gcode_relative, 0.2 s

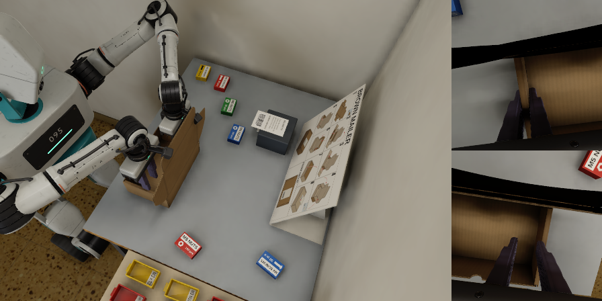R 417 53 84, 1 0 -100, 12 -99 0, 33. L 394 248 23, 1 1 -100, 12 -99 -1, 10. Base. Camera 823 -247 1010, -24 47 -85, 87 49 3

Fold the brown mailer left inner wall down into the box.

T1 G91 G1 X0.0 Y0.0 Z0.0 A0.0 B0.0 C0.0 S33.7
T2 G91 G1 X0.2 Y0.5 Z-4.5 A0.0 B-0.1 C0.1 S5.7
